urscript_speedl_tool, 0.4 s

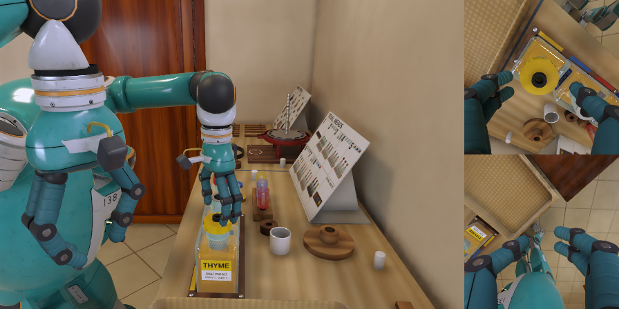R -148 207 303, 1 100 -1, -67 0 -74, 32, tips 0 -25 145, 12 24 146, -12 24 146. L -30 333 602, 0 100 0, -50 0 86, 74, tips 0 46 145, 12 -45 147, -12 -45 147. Base. Camera 544, 0 34 94, 100 0 0

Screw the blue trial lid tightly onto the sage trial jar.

speedl(in_tool([0.000, 0.000, 0.000, 0.00, 0.00, 0.00]), a=5) # right
rq_move(191) # right
set_thumb([0.000, 0.000, 0.000]) # right
set_index([0.000, 0.000, 0.000]) # right
set_middle([0.000, 0.000, 0.000]) # right
speedl(in_tool([-0.063, 0.119, -0.040, 0.01, 0.01, -1.29]), a=5) # left
rq_move(104) # left
set_thumb([0.000, 0.000, 0.000]) # left
set_index([0.000, 0.000, 0.000]) # left
set_middle([0.000, 0.000, 0.000]) # left
set_base([0.000, 0.000, 0.000])
